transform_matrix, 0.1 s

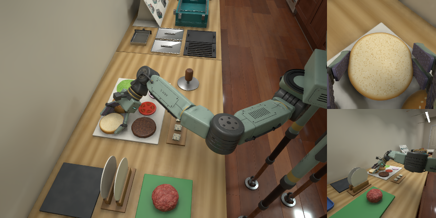R 853 302 29, 42 61 -66, 86 -49 10, 94. Base. Camera 422 703 729, 29 -60 -75, -91 -42 -1
matrix: 0.268 0.865 0.424 0.853 0.616 -0.493 0.615 0.302 0.741 0.096 -0.665 0.029; gripper: 0.094
base: 0.000 0.000 0.000

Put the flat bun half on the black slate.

matrix: 0.268 0.865 0.425 0.853 0.617 -0.492 0.614 0.302 0.740 0.098 -0.665 0.028; gripper: 0.090
